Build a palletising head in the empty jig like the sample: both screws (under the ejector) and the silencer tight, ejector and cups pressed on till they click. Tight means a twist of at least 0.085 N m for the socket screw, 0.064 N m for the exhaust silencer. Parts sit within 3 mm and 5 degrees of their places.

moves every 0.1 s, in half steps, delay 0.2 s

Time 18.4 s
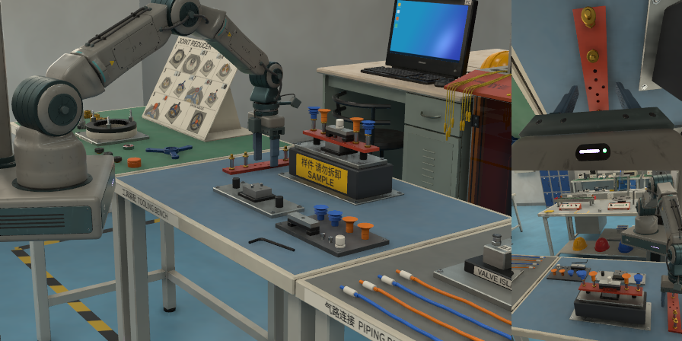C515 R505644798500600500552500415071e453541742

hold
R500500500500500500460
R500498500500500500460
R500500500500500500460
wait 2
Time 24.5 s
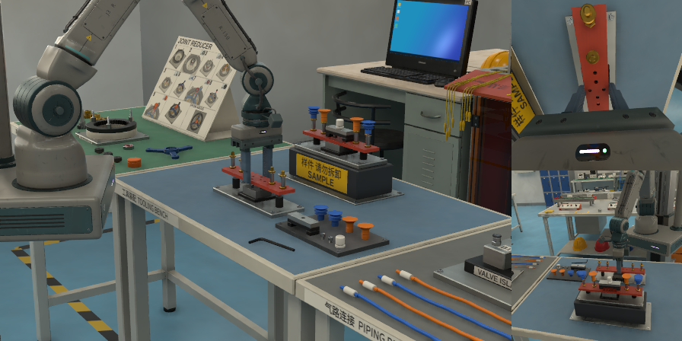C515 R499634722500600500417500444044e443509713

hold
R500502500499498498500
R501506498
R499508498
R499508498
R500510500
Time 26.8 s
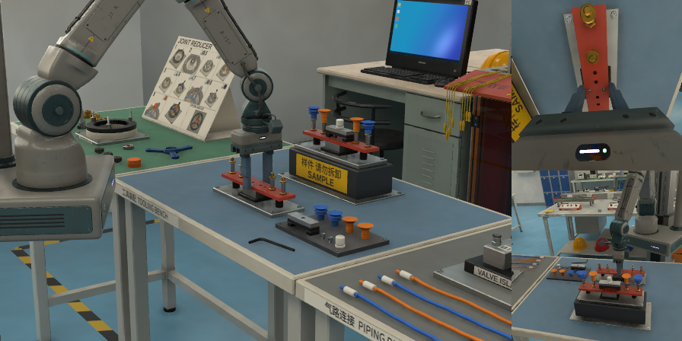C515 R499637722500600500417500444056e445511714

R500478500
R502456493500498500500
R513430473502492499500
R525420446500486500467
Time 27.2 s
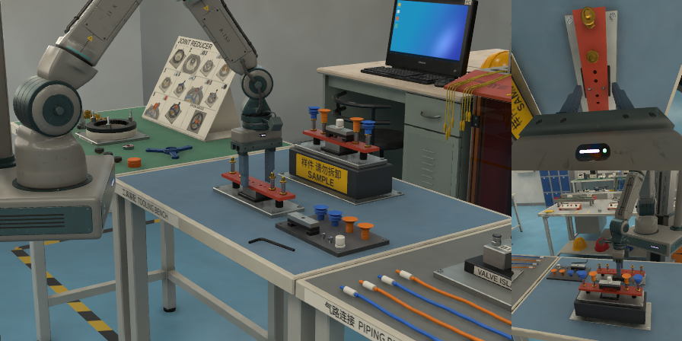C515 R500633722501600500418500443056e442509713

R540434412500480500500
R549462393501476502500
R554488381501474502500
R555502379501474502500
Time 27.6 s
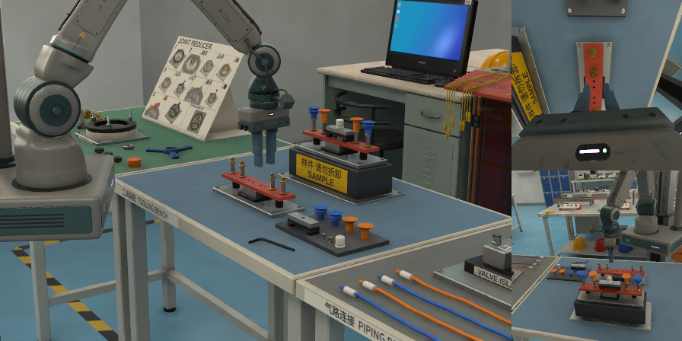C515 R507621707501600500425501433023e441504703

R554512381500474500500
R556518381500474500500
R556524381500474500500
R554526381500474500500
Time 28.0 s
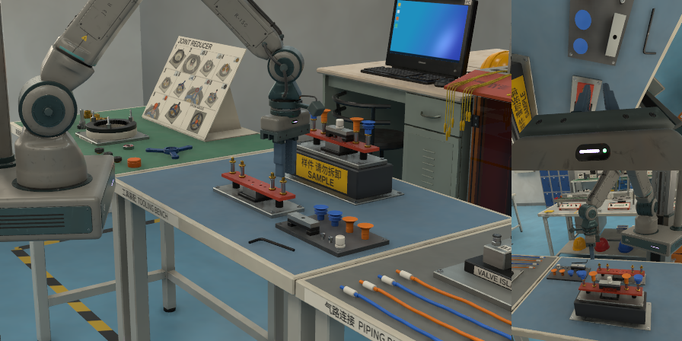C515 R516622686500600501437501422023e448507694

R552530384500474500500
R548532391499478498500
R540536411500486500500
R529536437
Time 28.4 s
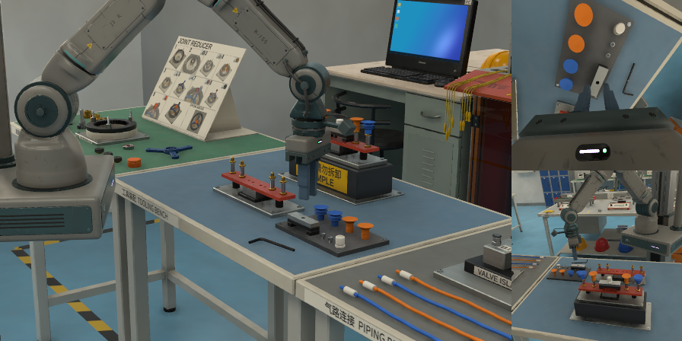C515 R528628659500600501453500412023e461517678

R515534468
R505528490499500498500
R500516500
hold
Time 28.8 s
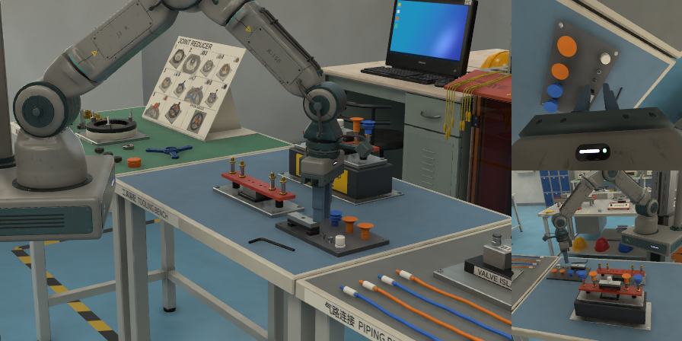C515 R532635651500600501456501410023e466523673

hold
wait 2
R503508503498500501500
R506516505
R504524507
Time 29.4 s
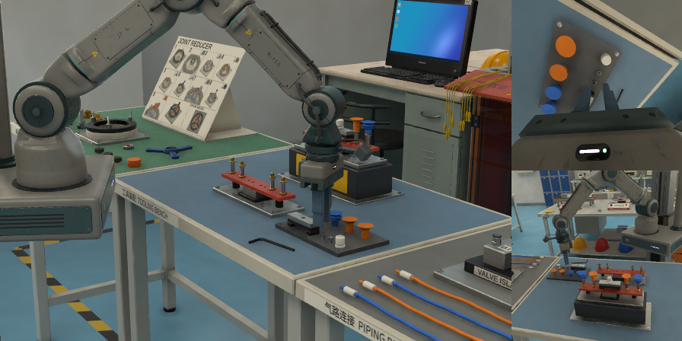C515 R532636651500600501456501410023e466524673

R504526505
R501524502
R500518500
hold
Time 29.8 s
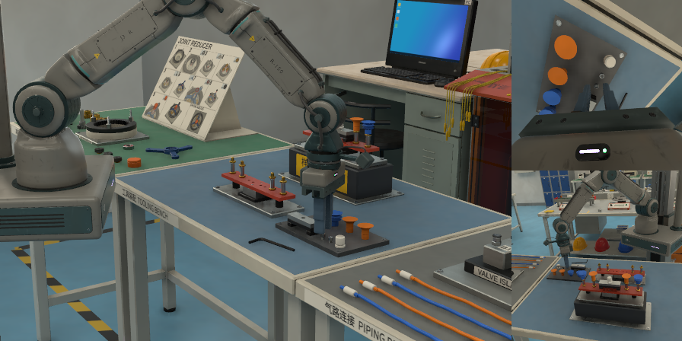C515 R533641652500600500456500410023e469527673

R500502500500498500477
hold
hold
hold
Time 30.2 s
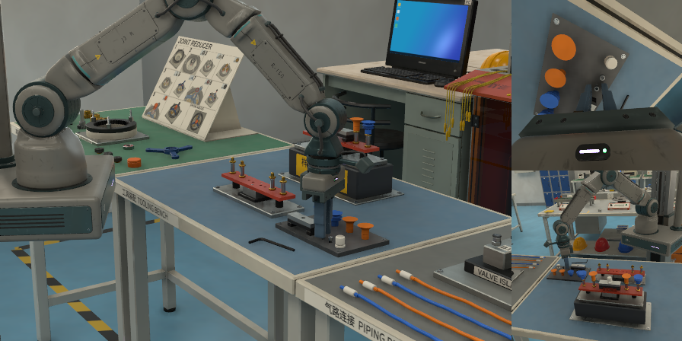C515 R533642652500600500456500410008e469528673

R500498500
R500488500
R500472500
R497454503
R490444509500494500500
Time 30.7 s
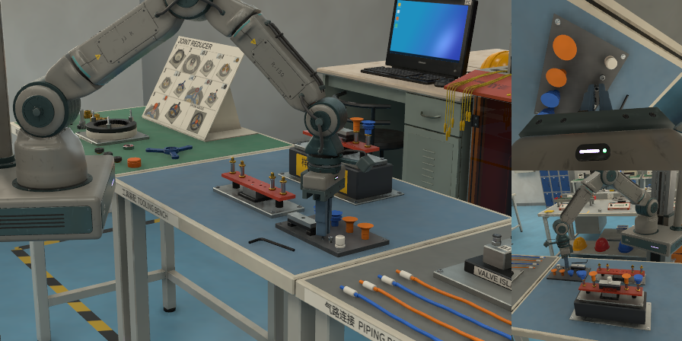C515 R533641652500600500456500410008e469527673

R474438531500464500500
R454438554501428502500
R439448573501402502500
R433462583501392502500
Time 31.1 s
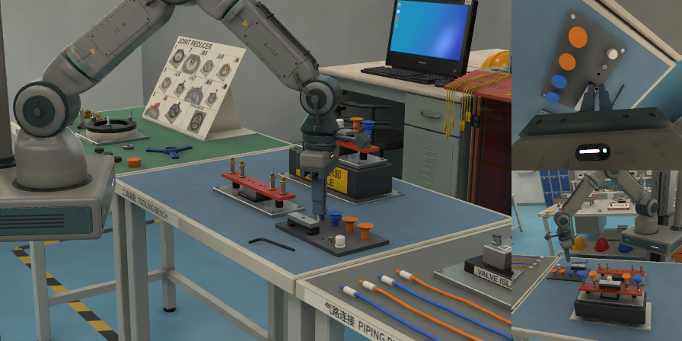C515 R528628657500600500479500402008e460517675

R436476591501390502500
R437484596501390502500
R442490599501390502500
R445494602502388501500
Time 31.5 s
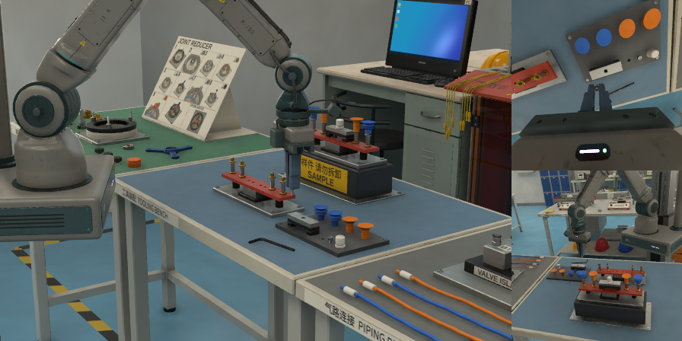C515 R515622675500600499551499414008e448507677

R450498603502388501500
R454502604501390502500
R459504606501390502500
R462506610501390502500
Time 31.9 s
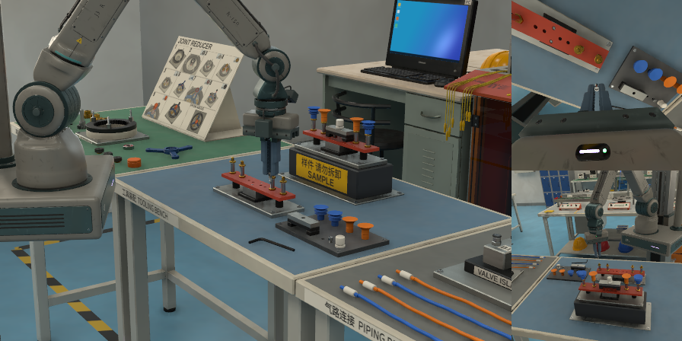C515 R505621695500600499597500474008e443503680

R468512608502392501500
R474518606502402501500
R483526589502436499500
R488530564500474500500
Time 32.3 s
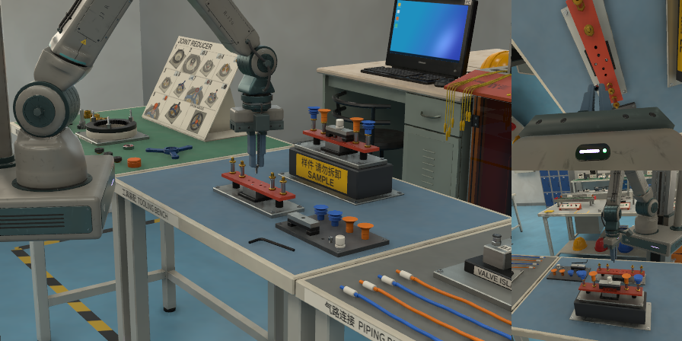C515 R499623714500600499592500539008e444503683

R493532533
R497528511
R500518500
hold
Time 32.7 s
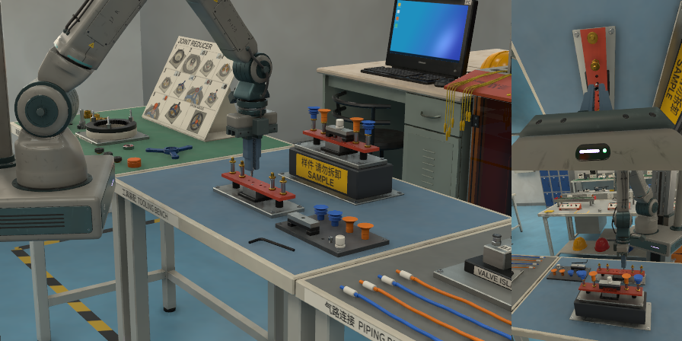C515 R497630726500600499583501556008e450508688

hold
R500500500
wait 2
R501500498
R503504497502500499500
R503506497
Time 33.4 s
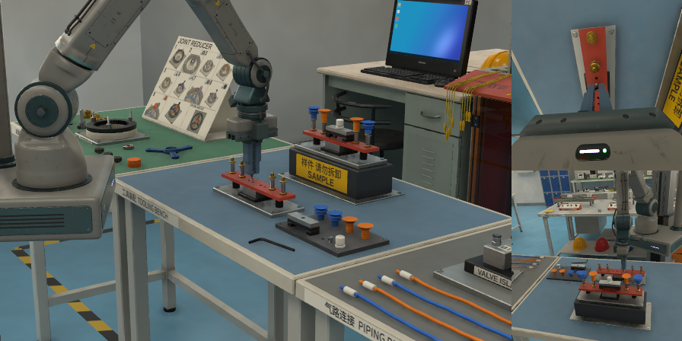C515 R497631726500600499583501556008e450508688

R502508499
R502510499
R500512500
R500512500
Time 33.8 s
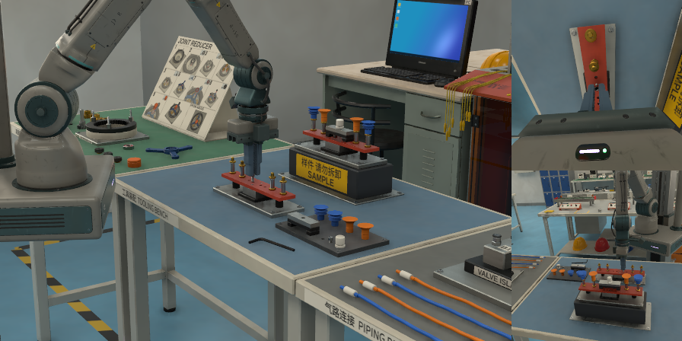C515 R497632725500600500583500556008e451508688

R500510500
R500510500
R500500500
hold
